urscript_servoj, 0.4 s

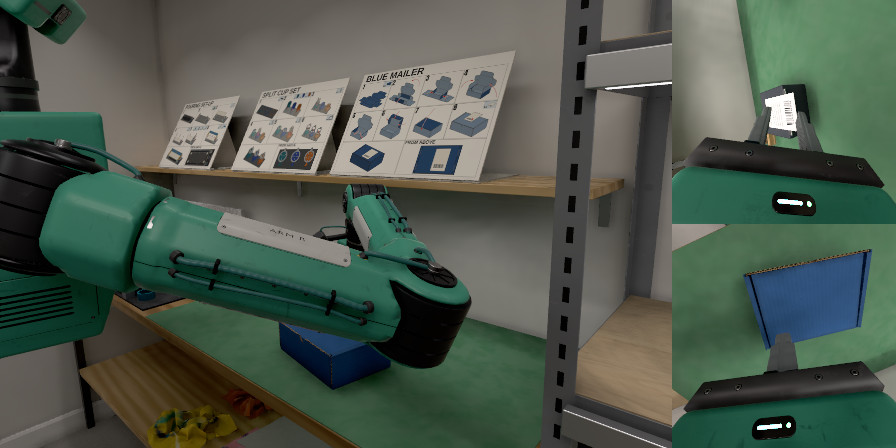R joints 67 30 -68 100 76 -93 64, 579 -83 149, 0 17 -99, -1 99 17, 0. L joints 54 96 -90 137 5 -28 164, 452 376 133, 77 -23 -60, -57 20 -80, 36. Torso joints 659. Base. Camera 73 -781 473, 54 82 -19, 83 -55 -3
servoj([1.1674, 0.5307, -1.1930, 1.7449, 1.3215, -1.6301, 1.1170]) # right
rq_move(255) # right
servoj([0.9457, 1.6781, -1.5630, 2.3947, 0.0958, -0.4911, 2.8655]) # left
rq_move(171) # left
set_torso([0.659])
set_base([0.000, 0.000, 0.0000])

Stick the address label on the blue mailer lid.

servoj([1.1688, 0.5310, -1.1924, 1.7464, 1.3221, -1.6316, 1.1188]) # right
servoj([1.0290, 1.6846, -1.6714, 2.4145, -0.0034, -0.5746, 2.9981]) # left
set_torso([0.657])
